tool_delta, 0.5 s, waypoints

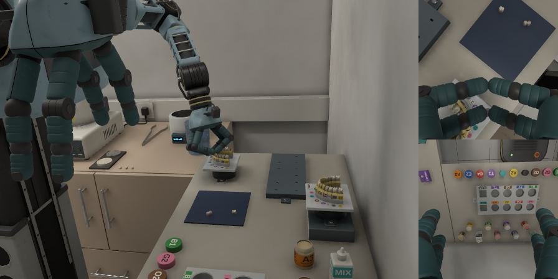R -128 114 333, 0 100 0, 23 0 97, 112, tips 19 -66 131, 19 66 131, -19 66 131, -19 -66 131. L -20 400 906, 16 93 -33, -90 0 -44, 0, tips 19 7 109, 19 -8 109, -19 -9 109, -19 8 109. Base. Camera 489, -3 36 93, 100 8 0

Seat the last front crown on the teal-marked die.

R500500500500500500500t500500500i500500500m500500500r500500500 L457473489483501540500t500500500i500500500m500500499r500500499 B500500500
